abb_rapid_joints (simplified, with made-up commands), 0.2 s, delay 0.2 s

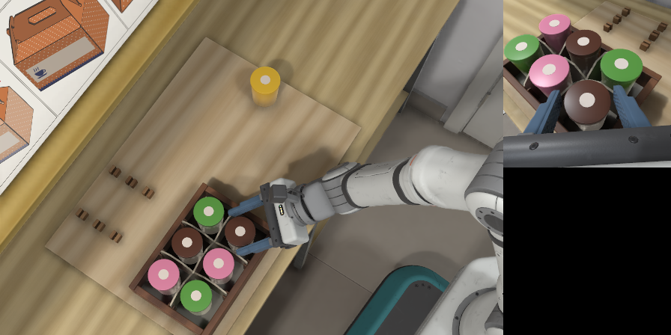R joints -2 19 137 -67 -40 -152, 528 149 100, 52 61 -60, 77 -64 0, 62. Torso joints 422. Base. Camera 313 392 1334, 21 -27 -94, -79 -62 0
MoveAbsJ [-2.0,19.3,136.7,-67.3,-40.1,-152.2], v10, fine, tool0;
g_MoveTo 62.4;
Set_torso [421.5];
Set_base [0.0,0.0,0.0];

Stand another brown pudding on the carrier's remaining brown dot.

MoveAbsJ [-0.1,12.0,137.1,-77.9,-38.5,-140.8], v300, fine, tool0;
g_MoveTo 85.4;
Set_base [-0.1,0.0,0.0];
